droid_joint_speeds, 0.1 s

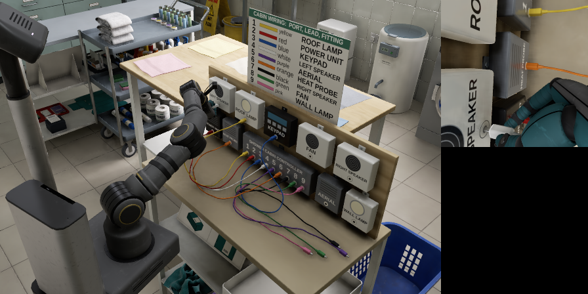R joints 22 64 77 67 90 -58 17, 705 144 209, 89 36 -27, -11 -40 -91, 1, tips 13 30 104, 13 51 105, 5 37 55. Torso joints 573. Base. Camera -546 -762 1054, 68 48 -56, 57 -82 -1

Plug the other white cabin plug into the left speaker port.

[0.00, 0.00, 0.00, 0.00, 0.00, 0.00, 0.00, 1.00, 0.004, 0.016, -0.010, 0.000, -0.016, -0.011, 0.000, 0.001, -0.012, 0.000, 0.000, 0.000, 0.00]
